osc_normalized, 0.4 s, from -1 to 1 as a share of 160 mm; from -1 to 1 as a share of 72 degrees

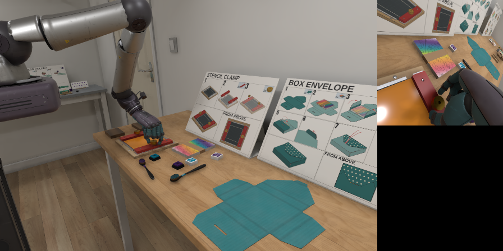R 463 36 38, 0 0 -100, 51 -86 0, 21, tips 15 21 124, 15 72 125, 7 43 74, -10 40 65, -21 40 59. Base. Camera 68 -863 419, 50 80 -32, 83 -55 -8

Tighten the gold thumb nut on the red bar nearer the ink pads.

[0.009, 0.007, 0.000, 0.006, 0.001, 0.659, 0.55, 0.000, 0.000, 0.000, 0.000, 0.000, 0.000, 0.000, 0.000, 0.000, 0.000, 0.000, 0.000, -0.003, -0.007, 0.005, 0.000, 0.000, 0.000]
